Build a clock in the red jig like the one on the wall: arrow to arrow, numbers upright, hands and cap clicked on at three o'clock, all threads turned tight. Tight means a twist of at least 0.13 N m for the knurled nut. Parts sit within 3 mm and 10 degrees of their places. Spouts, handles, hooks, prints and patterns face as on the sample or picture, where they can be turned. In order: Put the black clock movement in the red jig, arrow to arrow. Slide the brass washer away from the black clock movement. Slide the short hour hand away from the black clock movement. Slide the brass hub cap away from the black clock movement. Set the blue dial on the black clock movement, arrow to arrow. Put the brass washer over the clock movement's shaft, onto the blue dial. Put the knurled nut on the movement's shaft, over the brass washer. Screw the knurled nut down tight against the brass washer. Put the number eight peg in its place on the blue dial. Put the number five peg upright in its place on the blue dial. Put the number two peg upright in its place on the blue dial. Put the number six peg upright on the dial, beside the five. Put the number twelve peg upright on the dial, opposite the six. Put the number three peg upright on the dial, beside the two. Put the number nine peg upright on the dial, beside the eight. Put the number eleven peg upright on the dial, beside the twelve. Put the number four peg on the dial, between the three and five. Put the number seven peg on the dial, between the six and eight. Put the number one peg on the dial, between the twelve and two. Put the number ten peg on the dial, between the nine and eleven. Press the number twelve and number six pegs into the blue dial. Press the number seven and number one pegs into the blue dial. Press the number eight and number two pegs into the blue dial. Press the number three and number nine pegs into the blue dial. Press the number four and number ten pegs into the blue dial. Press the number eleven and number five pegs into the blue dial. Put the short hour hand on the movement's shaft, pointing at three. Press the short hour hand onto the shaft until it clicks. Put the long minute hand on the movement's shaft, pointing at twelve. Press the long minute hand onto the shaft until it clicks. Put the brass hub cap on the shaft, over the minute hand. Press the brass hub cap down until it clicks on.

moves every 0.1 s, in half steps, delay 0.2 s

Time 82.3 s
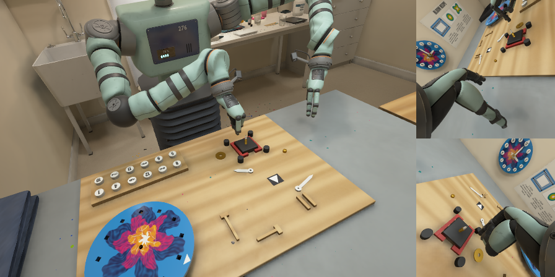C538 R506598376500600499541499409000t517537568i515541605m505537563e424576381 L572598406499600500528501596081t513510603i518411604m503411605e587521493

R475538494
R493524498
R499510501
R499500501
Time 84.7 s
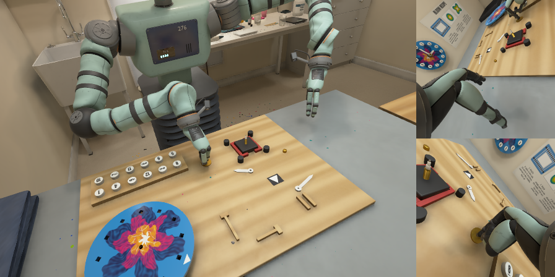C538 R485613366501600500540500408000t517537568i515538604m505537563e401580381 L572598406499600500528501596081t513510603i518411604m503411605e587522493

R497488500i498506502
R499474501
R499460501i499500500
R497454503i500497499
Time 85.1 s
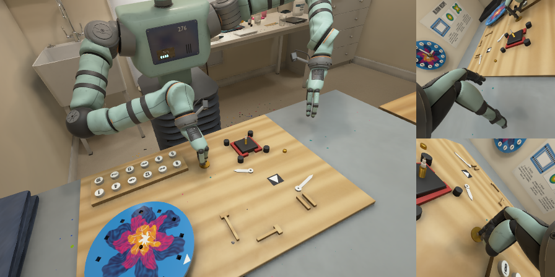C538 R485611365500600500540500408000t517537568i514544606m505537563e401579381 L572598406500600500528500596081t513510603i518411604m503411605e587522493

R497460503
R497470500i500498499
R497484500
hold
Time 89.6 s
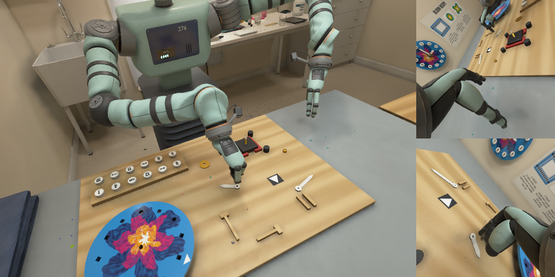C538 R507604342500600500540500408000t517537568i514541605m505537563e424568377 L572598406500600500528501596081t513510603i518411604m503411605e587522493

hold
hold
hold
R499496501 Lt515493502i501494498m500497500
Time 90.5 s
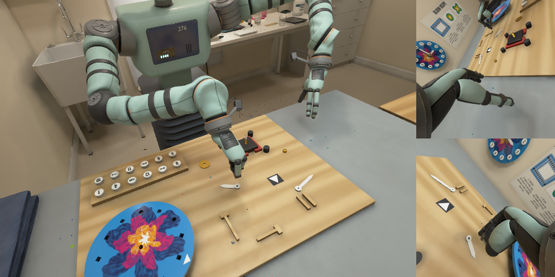C538 R507602342500600500540500408000t517537568i514540605m505537563e424567377 L572598406499600500528501596074t551484602i519397598m503397603e587522493

Lt483478487i500498498m500492492
Lt491495499i497509509m500501501
Lt494510507i492534522m500532516
Lt490523510i493561524m500574507
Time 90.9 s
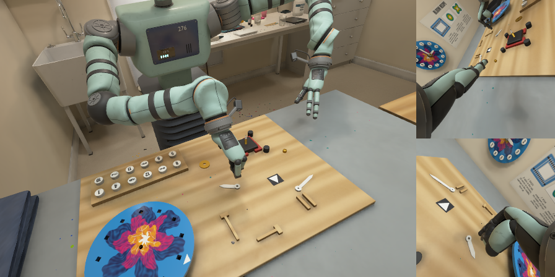C538 R507602342500600500540500408000t517537568i514540605m505537563e424567377 L572598406499600500528501596026t551416564i522381583m503374588e587522493

Lt481534506i496567512m502580476
Lt475537497i499544502m502555460
Lt480527495m502520469
Lt488516495i500508498
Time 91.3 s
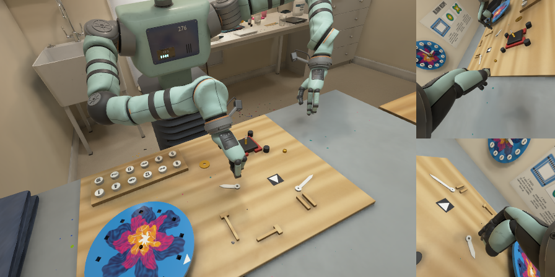C538 R507602342500600500540500408000t517537568i514540605m505537563e424567377 L572598406499600500528501596000t535440574i514444608m504454586e587522493

Lt494506497i500506498m500501495
L496496498m500500496
L483496485501504499500t498501499
L468496467501506499500
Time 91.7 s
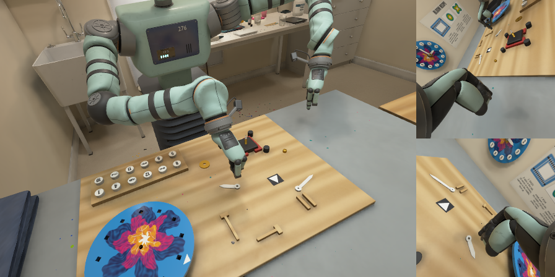C538 R507602342500600500540500408000t517537568i514540605m505537563e424567377 L572598406499600500528501596000t520461568i514457605m505464565e587522493

L451496442500508500500e495502428
L437496422500512500500i500501500e490504408
L426496410499514499500e480508395
L423498407499514499500i500500501
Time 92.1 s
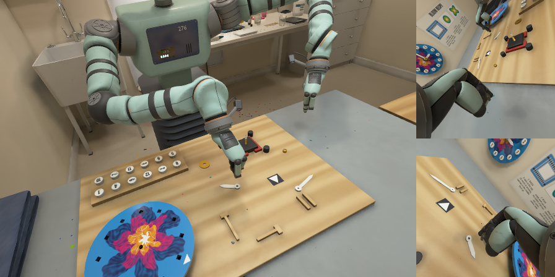C538 R507602342500600500540500408000t517537568i514540605m505537563e424567377 L565598396500600501533500594000t518462567i514460604m505463563e586522479

L430508417499512499500
L441524435500510500500
L464532462499506501500
L488532487497502500500
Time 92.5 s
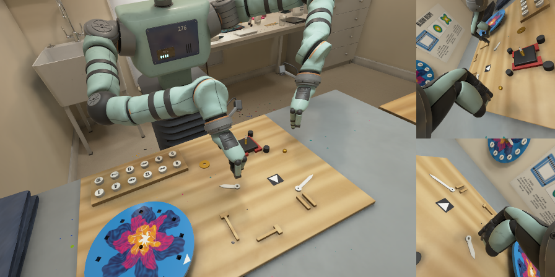C538 R507602342500600500540500408000t517537568i514540605m505537563e424567377 L549600377500600501542499591000t518463567i515460604m505463563e580526459

L497520500
hold
hold
hold
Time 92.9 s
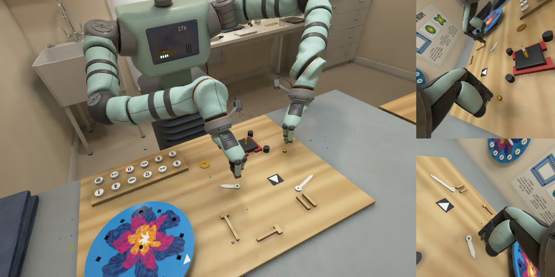C538 R507602342500600500540500408000t517537568i514540605m505537563e424567377 L547606373500600500544500590000t518463567i515461604m505463563e579529456

L497514500
L496530498
L496528498
L497518500
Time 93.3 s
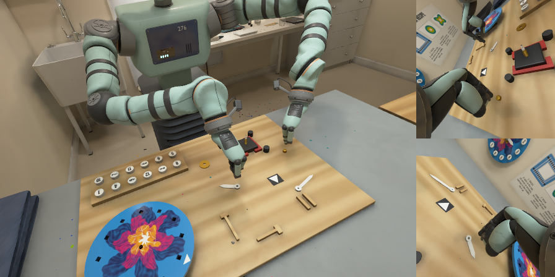C538 R507602342500600500540500408000t517537568i514540605m505537563e424567377 L546608373500600500544500590000t518463567i515461604m505463563e579532455

L497508503
L498502504
L505502506
L513500507e503504503
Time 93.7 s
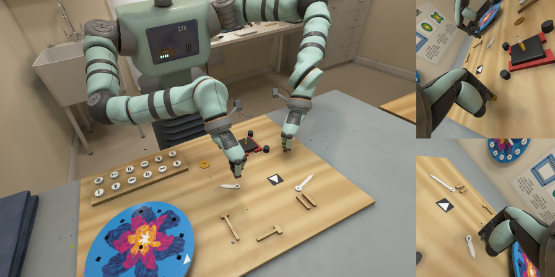C538 R507602342500600500540500408000t517537568i514540605m505537563e424567377 L546612373500600500544500590000t518463567i515461604m505463563e579533454

L517500512e504502507
L517500512i499498501
L515500510
L511500509i499497501
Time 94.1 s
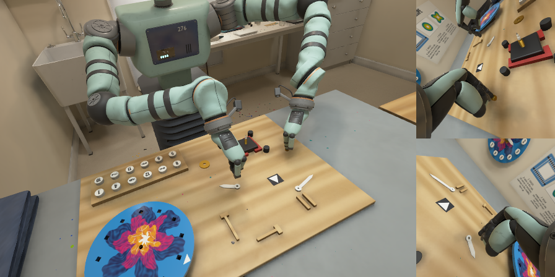C538 R507602342500600500540500408000t517537568i514540605m505537563e424567377 L549612374500600500544500590000t518463567i515461604m505463563e580533456

L505500506
L501498501
L499486501
L499474501
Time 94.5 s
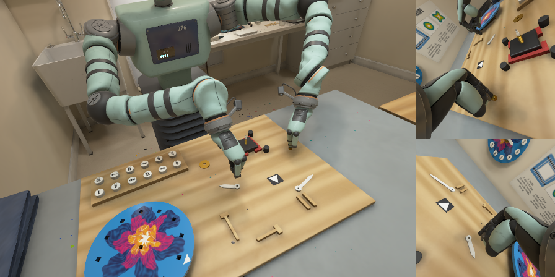C538 R507602342500600500540500408000t517537568i514540605m505537563e424567377 L551612375500600500544500590000t518463567i514460604m505463563e581534458

L499460501
L497452503i500501500
L497458503
L497472503
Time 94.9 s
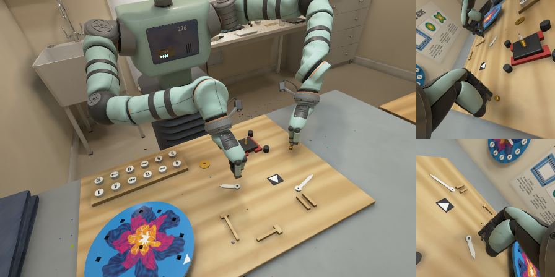C538 R507602342500600500540500408000t517537568i514540605m505537563e424567377 L552608375500600500544500590000t518463567i514458605m505463563e581531459

L496484501i500501500
hold
L499496501
hold
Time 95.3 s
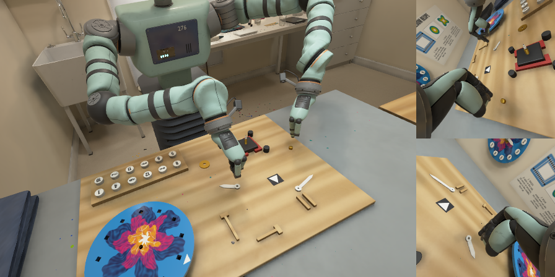C538 R507602342500600500540500408000t517537568i514540605m505537563e424567377 L551601375500600500544500590000t518463567i514460605m505463563e581528460

R497494503 L497494503
R497482503 L497484503
R499470501 L499472501
R499466501 L497468500
R497470503 L497472503
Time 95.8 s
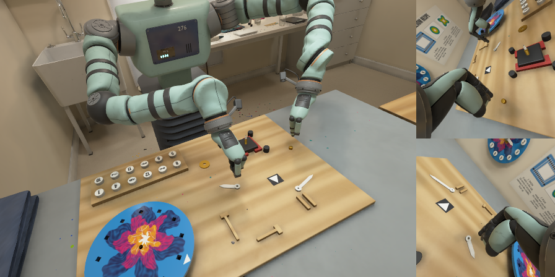C538 R507600342500600500540500408000t517537568i514540605m505537563e424566377 L551599375500600500544500590000t518463567i515461604m505463563e581527461

R496480501 L497482503
hold
hold
hold
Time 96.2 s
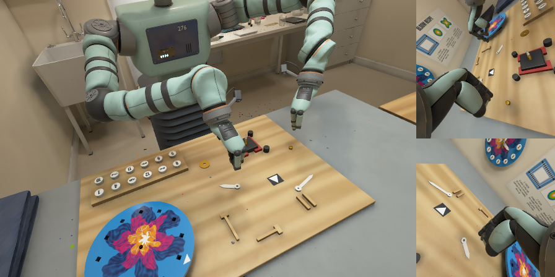C538 R507595342500600500540500408000t517537568i514540605m505537563e424564376 L551595375500600500544500590000t518463567i515461604m505463563e582525462

hold
hold
R498496504
hold
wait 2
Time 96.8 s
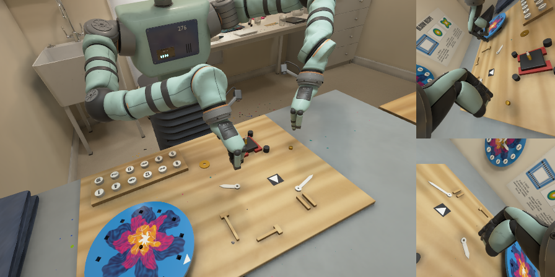C538 R507595342500600500540500408000t517537568i514540605m505537563e424564376 L551595375500600500544500590000t518463567i515461604m505463563e581525462

B502497500
B506487500
B513474500
B519463500
B523454500
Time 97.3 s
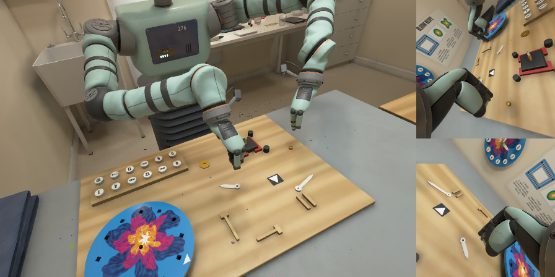C538 R506595341500600499540500408000t517537568i514540605m505537563e422564374 L551595374500600500544500590000t518463567i515461604m505463563e580525459

B525449500
B525450500
B523454500
B520462500
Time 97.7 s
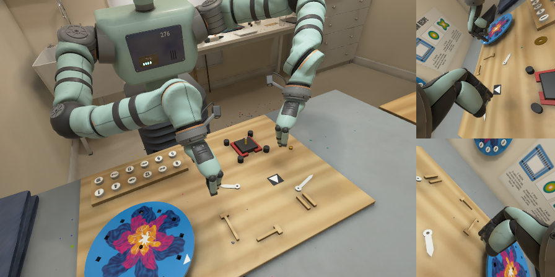C538 R489595321500600500540500408000t517537568i514540605m505537563e405564353 L534595354500600501544499590000t518463567i515461604m505463563e562525438

B514473500
B507486499
hold
hold
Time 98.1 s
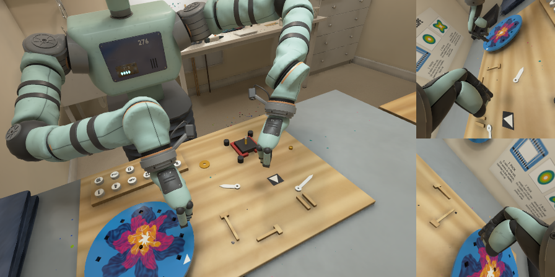C538 R478595308501600500540500408000t517537568i514540605m505537563e396564342 L523595341501600501544499590000t518463567i515461604m505463563e554525428

R503496506
hold
hold
hold
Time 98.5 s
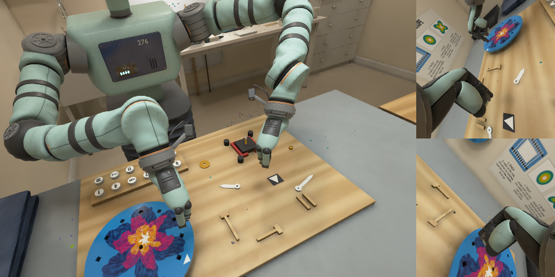C538 R479595309500600500540500408000t517537568i514540605m505537563e396564342 L524595342500600500544500590000t518463567i515461604m505463563e554525428

hold
hold
Li500499500
Lt500499506i499491503
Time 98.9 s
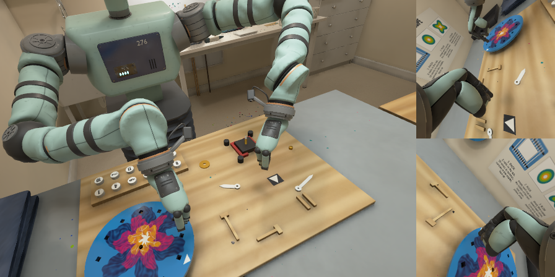C538 R479595308500600500540500408000t517537568i514540605m505537563e396564342 L523595341500600500544500590000t518463567i515461604m505463563e554525427

Lt498508526i498474504
Lt496529536i497463502
Lt496545528i499459497
Lt497539513
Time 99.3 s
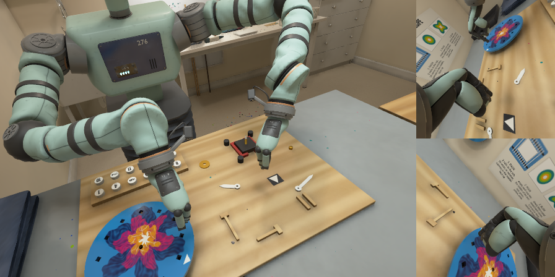C538 R479595308500600500540500408000t517537568i514540605m505537563e396564342 L523595341500600500544500590000t517464583i513446608m505463563e554525427

Lt499524501i501482496
Lt499510498
Lt500505499
hold
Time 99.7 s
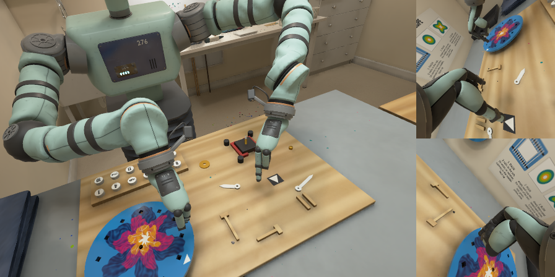C538 R479595308500600500540500408000t517537568i514540605m505537563e396564342 L523595341500600500544500590056t513507604i513414605m505463563e554525428

Rt500501506i499507502
Rt499493524i498523504
Rt497473535i498538501
Rt496457528i499540497
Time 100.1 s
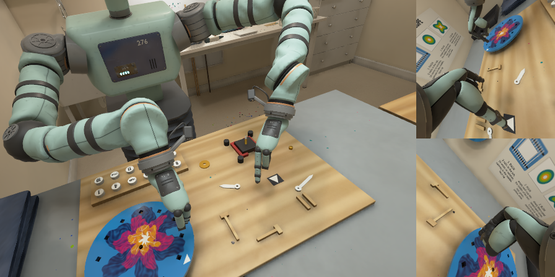C538 R479595308500600500540500408000t517537576i513548607m505537563e396564342 L523595341500600500544500590061t513511603i513411604m505463563e554525428

Rt497461514i500529496
Rt498475502
Rt499489499
Rt500495499
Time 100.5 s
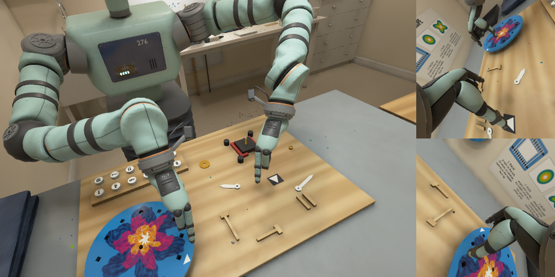C538 R479595308500600500540500408055t513494605i513587605m505537563e396564342 L523595341500600500544500590061t513511603i513411604m505463563e554525428

hold
R492496497501498499500t500505501i500492501 L489496500499494501500t500491501i500505502
R478496488502494496500t500504501 L475498494498482504500
R460498478504488493500t500507500i500494500 L455498487500466508500
